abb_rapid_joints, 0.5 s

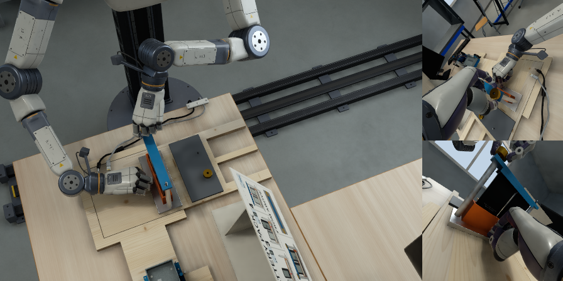R joints 28 38 -45 62 -41 60 71, 541 -171 38, 18 63 -75, 19 73 66, 0, tips 21 44 80, 17 48 124, 6 44 74, -10 40 66, -23 39 60. L joints 48 3 -65 105 24 -90 42, 453 -136 197, 0 0 -100, -82 57 0, 13, tips 8 -28 124, 23 -69 125, 7 -44 70, -10 -42 62, -21 -41 56. Torso joints 733. Camera 1143 -249 1340, -45 20 -87, 37 93 2
T_ROB_R: MoveAbsJ [28.2,37.8,-44.9,61.6,-40.7,60.2,71.1], vmax, fine, tool0;
T_ROB_R: g_MoveTo 0.0;
T_ROB_R: Set_thumb [20.7,44.5,80.1];
T_ROB_R: Set_index [17.2,47.7,124.4];
T_ROB_R: Set_middle [6.1,43.6,74.5];
T_ROB_R: Set_ring [-9.8,40.0,66.4];
T_ROB_R: Set_little [-22.7,38.8,59.8];
T_ROB_L: MoveAbsJ [47.8,2.7,-65.5,105.1,23.5,-89.9,41.7], vmax, fine, tool0;
T_ROB_L: g_MoveTo 13.3;
T_ROB_L: Set_thumb [7.9,-28.4,124.1];
T_ROB_L: Set_index [23.4,-69.1,124.7];
T_ROB_L: Set_middle [6.7,-44.3,70.1];
T_ROB_L: Set_ring [-9.9,-42.3,62.0];
T_ROB_L: Set_little [-21.2,-40.8,56.1];
Set_torso [732.8];

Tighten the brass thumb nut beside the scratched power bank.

T_ROB_R: MoveAbsJ [28.3,37.1,-45.4,59.7,-41.4,60.4,70.5], vmax, fine, tool0;
T_ROB_R: Set_thumb [21.0,44.8,80.4];
T_ROB_R: Set_index [20.1,32.9,117.5];
T_ROB_R: Set_middle [6.2,43.6,74.9];
T_ROB_R: Set_ring [-9.8,39.7,66.6];
T_ROB_R: Set_little [-22.6,38.8,59.7];
T_ROB_L: MoveAbsJ [47.9,2.6,-65.4,104.6,23.7,-89.7,41.5], vmax, fine, tool0;
T_ROB_L: g_MoveTo 0.0;
T_ROB_L: Set_thumb [15.8,-49.0,118.8];
T_ROB_L: Set_index [18.3,-47.6,119.2];
T_ROB_L: Set_middle [6.7,-44.3,69.8];
T_ROB_L: Set_ring [-9.9,-42.3,61.6];
T_ROB_L: Set_little [-21.2,-40.9,55.6];
